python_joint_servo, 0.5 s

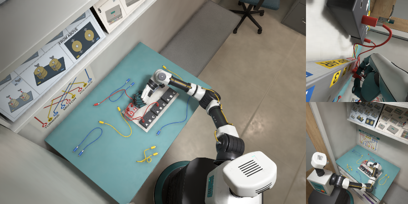R joints 23 60 85 118 -73 -139, 542 -406 59, 84 27 -47, -32 95 -3, 1, tips 15 35 106, 19 57 108, 7 45 62, -10 43 56, -22 42 51. Torso joints 278. Base. Camera 376 112 1272, 4 -41 -91, -98 -20 5
arm.servo_j([0.399, 1.049, 1.477, 2.060, -1.270, -2.420])
arm.gripper.move(0.001)
arm.move_thumb(0.015, 0.035, 0.106)
arm.move_index(0.019, 0.057, 0.108)
arm.move_middle(0.007, 0.045, 0.062)
arm.move_ring(-0.010, 0.043, 0.056)
arm.move_little(-0.022, 0.042, 0.051)
torso.move(0.278)
base.move(0.000, 0.000, 0.000)

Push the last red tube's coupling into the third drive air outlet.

arm.servo_j([0.400, 1.056, 1.484, 2.062, -1.268, -2.414])
arm.gripper.move(0.000)
arm.move_thumb(0.017, 0.037, 0.105)
arm.move_index(0.019, 0.054, 0.106)
arm.move_middle(0.007, 0.045, 0.065)
arm.move_ring(-0.010, 0.042, 0.057)
arm.move_little(-0.021, 0.041, 0.052)
